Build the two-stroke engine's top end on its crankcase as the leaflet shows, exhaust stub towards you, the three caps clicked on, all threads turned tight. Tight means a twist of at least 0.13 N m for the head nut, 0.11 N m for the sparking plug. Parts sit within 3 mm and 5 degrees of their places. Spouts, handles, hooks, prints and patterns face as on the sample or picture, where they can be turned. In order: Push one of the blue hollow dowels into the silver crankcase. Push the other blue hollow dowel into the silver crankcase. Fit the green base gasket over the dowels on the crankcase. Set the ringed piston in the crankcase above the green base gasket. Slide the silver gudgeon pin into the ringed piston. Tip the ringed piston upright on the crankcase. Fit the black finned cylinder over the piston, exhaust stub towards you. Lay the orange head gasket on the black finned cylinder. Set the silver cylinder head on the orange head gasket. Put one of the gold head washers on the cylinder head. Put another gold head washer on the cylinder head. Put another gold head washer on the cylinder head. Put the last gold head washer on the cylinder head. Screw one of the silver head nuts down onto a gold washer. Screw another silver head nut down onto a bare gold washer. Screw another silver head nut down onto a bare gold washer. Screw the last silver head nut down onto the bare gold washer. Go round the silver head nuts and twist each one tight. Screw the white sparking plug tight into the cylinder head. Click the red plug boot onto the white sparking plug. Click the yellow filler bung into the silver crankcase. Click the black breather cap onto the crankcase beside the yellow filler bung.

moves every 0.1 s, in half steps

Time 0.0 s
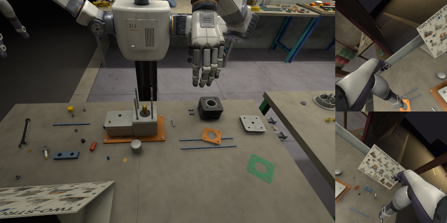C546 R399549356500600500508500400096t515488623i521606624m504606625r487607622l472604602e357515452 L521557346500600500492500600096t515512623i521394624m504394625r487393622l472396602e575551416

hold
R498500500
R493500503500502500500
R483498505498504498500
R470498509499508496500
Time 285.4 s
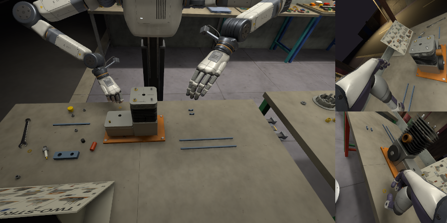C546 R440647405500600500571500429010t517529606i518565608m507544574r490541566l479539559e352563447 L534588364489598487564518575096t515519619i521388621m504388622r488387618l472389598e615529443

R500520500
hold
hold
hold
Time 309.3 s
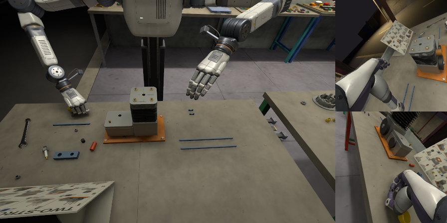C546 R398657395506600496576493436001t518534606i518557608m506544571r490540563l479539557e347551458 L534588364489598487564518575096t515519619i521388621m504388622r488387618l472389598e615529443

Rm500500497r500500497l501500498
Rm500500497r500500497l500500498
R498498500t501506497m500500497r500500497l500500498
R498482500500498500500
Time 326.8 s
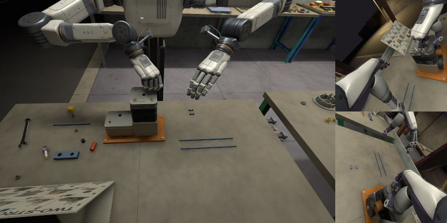C546 R488601380501600500577499436008t519531606i518565608m506543574r490540566l479539560e386559404 L534588364488598487564518575096t515519619i521388621m504388622r488387618l472389598e615529443

R482502464
R498502467
R518500479
R530500491e528496483
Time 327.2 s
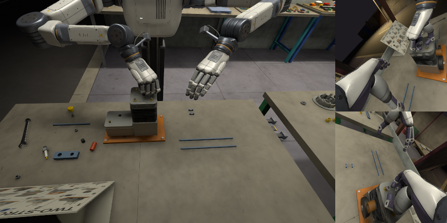C546 R486602373500600500576500435008t518531607i518564608m506543574r490540566l479539560e387558403 L533588364489598487564517575096t515519619i521388621m504388622r488387618l472389598e615529443

R531500508
R525498521
R514500533
R507500538t507501499
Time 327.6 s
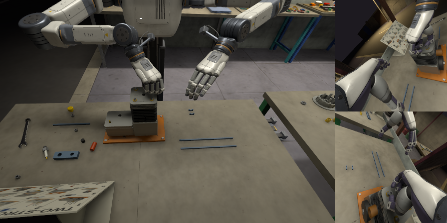C546 R490602375500600500576500435009t512530607i518564608m506543574r490540566l479539560e389558402 L533588364489599487564517575096t515519619i521388621m504388622r488387618l472389598e615529443

R494500533t508501499
R477500514
R469500492t499500500
R472500476
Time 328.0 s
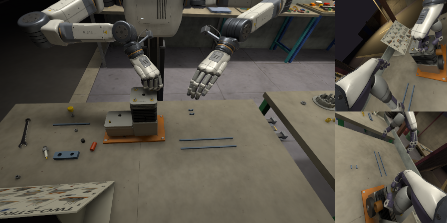C546 R488602380501600500577499436008t519531606i518565608m506543574r490540566l479539560e386558404 L534588364488598487564518575096t515519619i521388621m504388622r488387618l472389598e615529443

R482502464
R496502465
R517500477
R530500491
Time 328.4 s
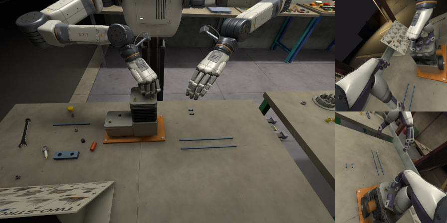C546 R486602374500600500576500435008t518530606i518564608m506543574r490540566l479539560e387558403 L533588364489598487564517575096t515519619i521388621m504388622r488387618l472389598e615529443

R531500508
R525500521
R516500534
R506500542t508500500
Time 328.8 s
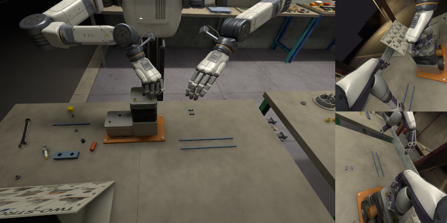C546 R490602374500600500576500435008t510531606i518564608m506543574r490540566l479539560e390559402 L533588364489599487564517575096t515519619i521388621m504388622r488387618l472389598e615529443

R493500539t509500500e482496509
R480500519t507501499
R471500493t501500500
R474502477t499500500
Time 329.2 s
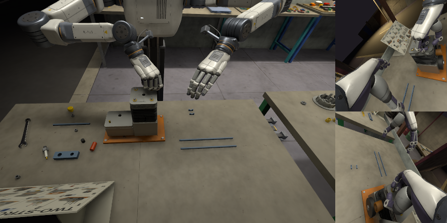C546 R488602380501600500577499436008t520530606i518564608m506543574r490540566l479539560e386558404 L534587365488598487564518575096t515519619i521388621m504388622r488387618l472389598e615529443

R482502464t498500500
R491502462
R500498478
R503498492
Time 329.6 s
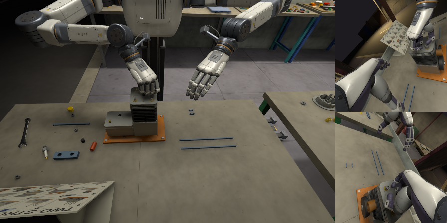C546 R486602374500600500576500435008t518531606i518564608m506543574r490540566l479539560e385557404 L533588364489598487564517575096t515519619i521388621m504388622r488387618l472389598e615529443

hold
hold
R500502502500486500500
R502502502500470500500
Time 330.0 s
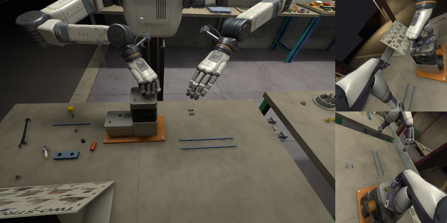C546 R487602374500600500578500438008t518531606i518564608m506543574r490540566l479539560e385557404 L534588364489598487564518575096t515519619i521388621m504388622r488387618l472389598e615529443

R502500502500462500500
R504500503500460500500
R504500503500462500500
R504500503500462500500
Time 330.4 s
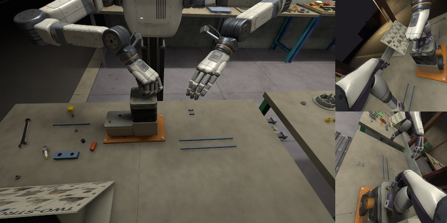C546 R487602374500600500593500462008t518531606i518564608m506543574r490540566l479539560e385556404 L534588364489598487564518575096t515519619i521388621m504388622r488387618l472389598e615529443

R502500502500462500500
R502500502500462500500
R504500503500462500500
R504500503500462500500
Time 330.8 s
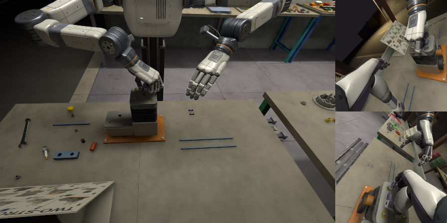C546 R487602375500600500599500486008t518531606i518564608m506543574r490540566l479539560e387556403 L534588364489598487564518575096t515519619i521388621m504388622r488387618l472389598e615529443

R502500502500460500500
R502500502500460500500e518498489
R502500502500462500500
R504500503500462500500
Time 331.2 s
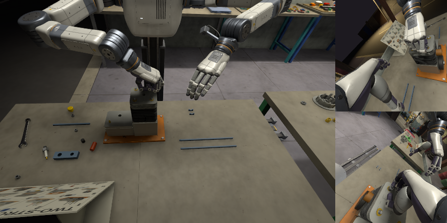C546 R488602375500600500598500518008t518531606i518564608m506543574r490540566l479539560e390556401 L534588364489598487564518575096t515519619i521388621m504388622r488387618l472389598e615529443

R504500503500462500500
R502500502500462500500
R502500502500462500500
R504500503500462500500
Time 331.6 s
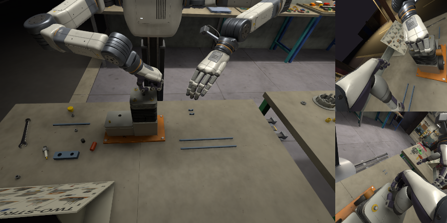C546 R489602376500600500591500541008t518531606i518564608m506543574r490540566l479539560e396558398 L534588364489598487564518575096t515519619i521388621m504388622r488387618l472389598e615529443

R504502503500462500500
R504502503500462500500
R504500503500462502500
R502500502500462502500e535490486
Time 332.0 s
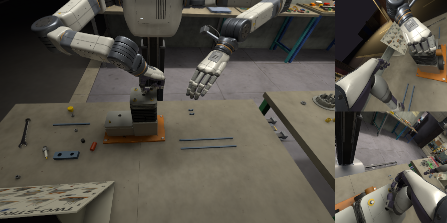C546 R489602376501600500576500565008t518531606i518564608m506543574r490540566l479539560e403558396 L534588364489598487564518575096t515519619i521388621m504388622r488387618l472389598e615529443

R502500502500462500500
R504500503500464500500
R502500502500478500500
hold
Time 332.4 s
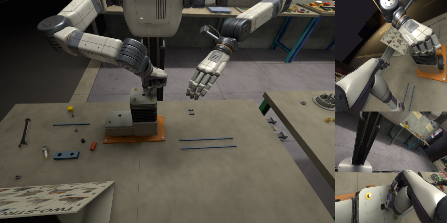C546 R490602377500600500556500583008t518531606i518563608m506543574r490540566l479539560e409557394 L534588364489598487564518575096t515519619i521388621m504388622r488387618l472389598e615529443

hold
R500500500500500500500t500505500i501495500
hold
Ri501495500
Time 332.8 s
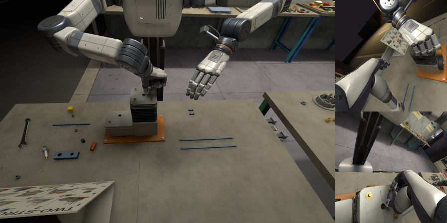C546 R490602377500600500555500583003t518534606i519560608m506543574r490540566l479539560e409557394 L534588364489598487564518575096t515519619i521388621m504388622r488387618l472389598e615529443

Rt500497500i500495500
Rt500501498i500496498m500500499
Rt501511494i502489493m500500497r500500498l500500498
Rt502516491i503487490r500500497
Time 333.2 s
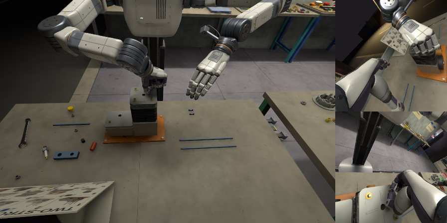C546 R490602377500600500555500583001t518534606i519557608m506543573r490540565l479539559e409557394 L534588364489598487564518575096t515519619i521388621m504388622r488387618l472389598e615529443

Rt501511494i502490493m500500497r500500497l501500497
Rt501513494i502487492m500500497r500500497
Rm500500497r500500497l501501497
Rt501514493i502485491m500500497r500500497
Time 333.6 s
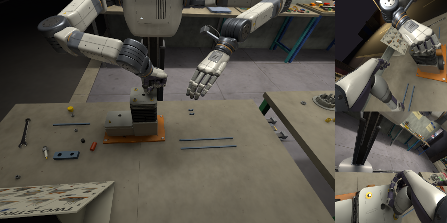C546 R490602377501600500555500583000t518535606i521557608m506543570r490540562l479539556e409557394 L534588364489598487564518575096t515519619i521388621m504388622r488387618l472389598e615529443

Rt501515492m500500497r500500497l500500498
Ri501484490m500500497r500501497l500500498
Rt502516491m500500497l500500498
Ri503483489r500501498l500501498
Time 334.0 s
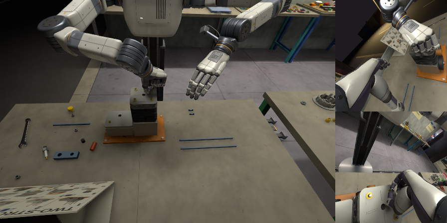C546 R490602377501600500555500583000t517535606i518557609m506543565r490541558l479540553e409557394 L534588364489598487564518575096t515519619i521388621m504388622r488387618l472389598e615529443

R500500498500508500500t503518490i504482488m500501498
R500500498500532500500t503519489i504481486r499501499l500501499
R500500498500554502500t503520488m500501499l500501499
R500500498500564500500t503521487i504479484m500501499r499501499e446498516
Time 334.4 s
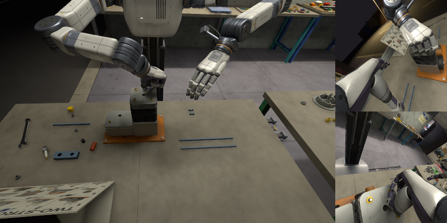C546 R490602377500600500571500570001t518535606i519557609m506544563r490542557l478541551e404558395 L534588364489598487564518575096t515519619i521388621m504388622r488387618l472389598e615529443

R498500498500566500500i504479484r500501499
R498500498500564500500t503522486
R498500498500564500500
R498500498500566500500
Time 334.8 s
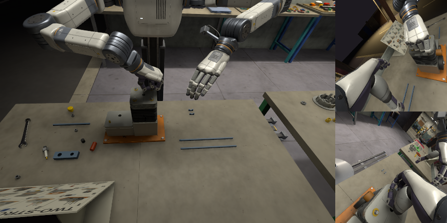C546 R489602376500600500595500530001t518535606i519557609m506545563r490543556l478541551e393557399 L534588364488598487564518575096t515519619i521388621m504388622r488387618l472389598e615529443

R498500498500566500500
R498500498500566500500
R498500498500566500500e476482510
R498500498500566502500
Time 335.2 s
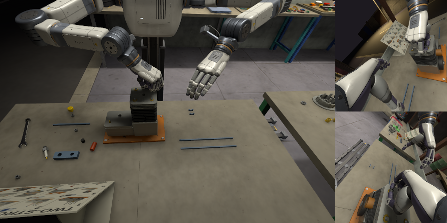C546 R489602376501600500599499483001t517535606i519557609m506545563r490543556l478541551e386555402 L534587364488598487564518575096t515519619i521388621m504388622r488387618l472389598e615529443

R498500498500566502500
R498500498500568500500i504478482
R496500497500568500500
R498502500502566500500
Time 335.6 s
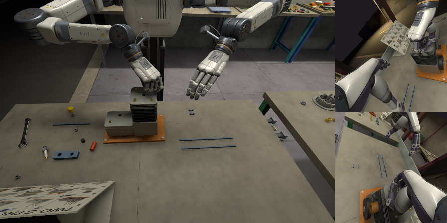C546 R489602376500600499580499440001t516535606i519558609m506545563r490543556l478541551e387556403 L534588364488598487564518575096t515519619i521388621m504388622r488387618l472389598e615529443

R498502500502568500500
R498500500500566500500
R498500500500558502500
R498500498500536502500
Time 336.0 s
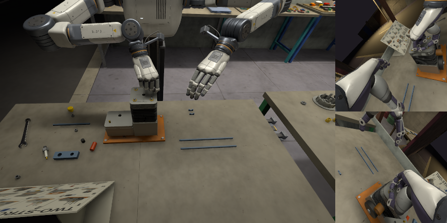C546 R489602377500600500545499411001t513535606i520557609m506545563r490543556l478541551e394560400 L534588364489598487564518575096t515519619i521388621m504388622r488387618l472389598e615529443

Rt509522486i504478482
hold
hold
Rt506515492i502484490
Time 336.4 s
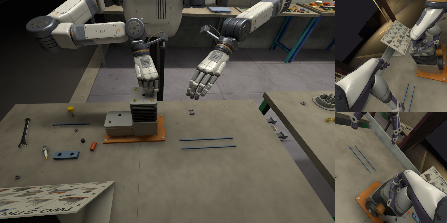C546 R489602377500600499540499408001t514535606i519557609m506545563r490543556l478541551e395560399 L534588364489598487564518575096t515519619i521388621m504388622r488387618l472389598e615529443

Rt501504498i501496498
Rt498499500i500502500
Rt498496500i499504500
Rt499494500i499509500m500500501r500500501l500500501
